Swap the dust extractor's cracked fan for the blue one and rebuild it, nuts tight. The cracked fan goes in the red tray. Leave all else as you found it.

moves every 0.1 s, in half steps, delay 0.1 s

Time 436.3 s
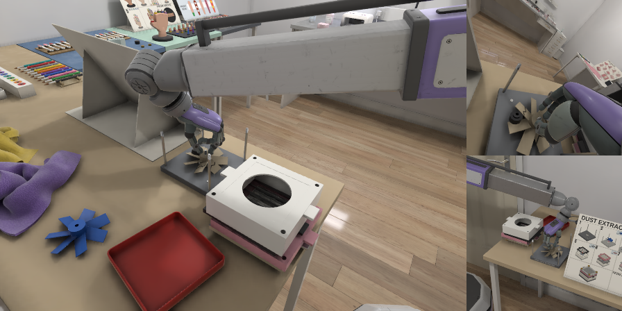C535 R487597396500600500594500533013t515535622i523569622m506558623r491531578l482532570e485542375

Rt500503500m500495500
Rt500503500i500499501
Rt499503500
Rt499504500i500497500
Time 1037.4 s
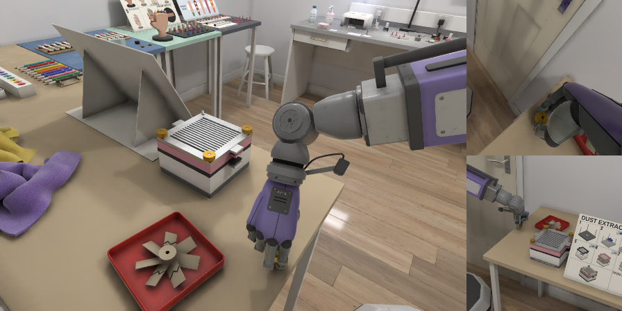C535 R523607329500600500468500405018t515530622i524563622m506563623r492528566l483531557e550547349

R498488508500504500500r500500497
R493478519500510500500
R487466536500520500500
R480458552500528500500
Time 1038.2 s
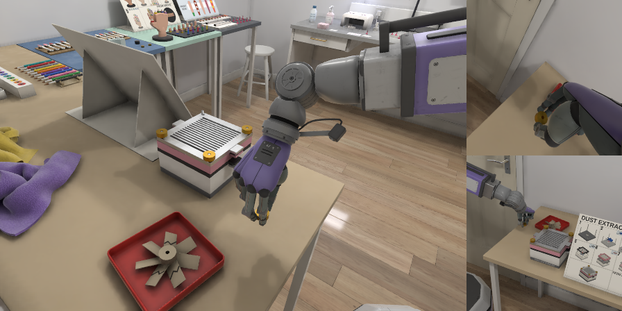C535 R516594345501600500440500420018t515530622i524563623m506563622r492528564l483531557e551537359

R470446574501542502500
R470448574500540500500t502520492
R468450574500540500500
R467452576501542502500
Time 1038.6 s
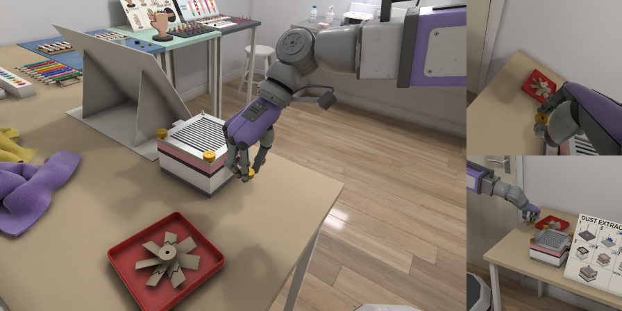C535 R509583361500600499419500442017t515530622i524561623m507563623r492528564l483531557e551528367

R468460578503546501500
R467470581503548501500
R465482585503548501500
R464490587501548502500
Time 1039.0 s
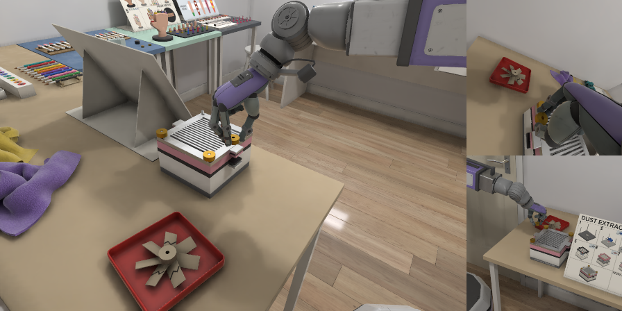C535 R502575378500600500404500471017t514530622i524561623m507563623r492528564l483531557e549522375

R464492587501550502500
R463494586503550501500
R463494588502550499500
R463494588503550501500
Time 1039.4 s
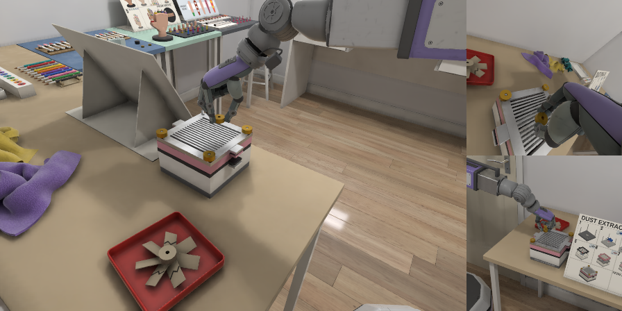C535 R493574399501600499401501512017t514530622i524561623m507563623r492528564l483531557e541520385

R463494586503548501500t504521492
R464494583503548501500
R469498573503542501500
R476502557503534501500
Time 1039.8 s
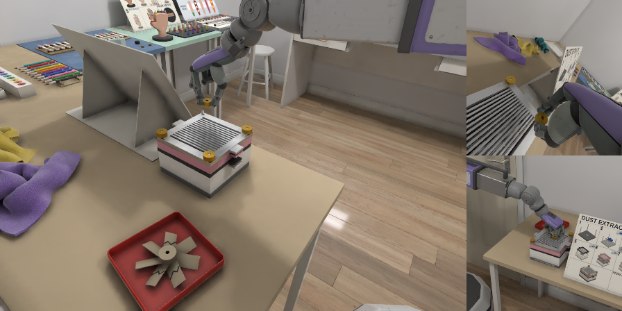C535 R486573414500600499409501541017t515530622i524561623m507563623r492528564l483531557e534520391

R486506534503520501500
R495506515503508501500
Rt503518494i499493498m499491496l501500500
R502500499t503515495i499495499m499493497
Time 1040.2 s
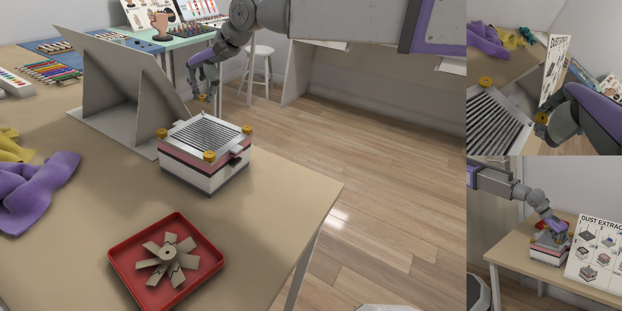C535 R483574421500600500415500552017t515530622i524561623m507563623r492528564l483531557e529521395

R502500499
hold
R502498499500502500500i499494498
hold
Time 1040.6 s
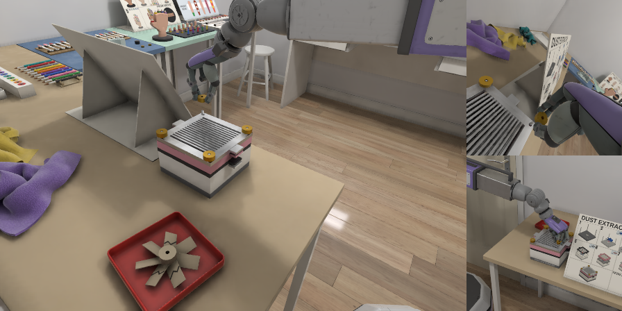C535 R483575421500600500415500552018t516530622i524562623m506563623r492528564l483530556e529521395

R503498501500500500500
hold
Rt501514496i498492499
hold
